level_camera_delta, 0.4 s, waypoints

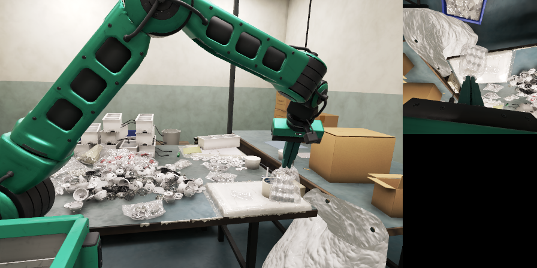R 278 241 756, 7 85 53, -99 -1 14, 2. Camera 1197, 1 20 98, 100 -3 0

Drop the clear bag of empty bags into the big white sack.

R647491498517498496501
